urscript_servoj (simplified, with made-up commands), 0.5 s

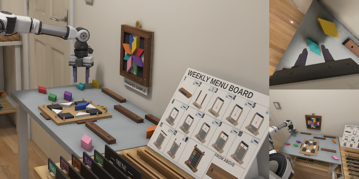R joints -74 93 103 70 83 78 124, 721 404 42, 0 0 -100, 87 -49 0, 47. Torso joints 589. Base. Camera 294 -1666 598, 31 91 -27, 95 -31 4
servoj([-1.2940, 1.6266, 1.8017, 1.2231, 1.4411, 1.3697, 2.1683])
rq_move(145)
set_torso([0.589])
set_base([0.000, 0.000, 0.0000])

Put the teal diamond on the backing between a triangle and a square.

servoj([-1.2887, 1.6018, 1.8178, 1.2134, 1.4556, 1.3484, 2.1664])
rq_move(191)
set_base([0.000, 0.000, -0.0001])
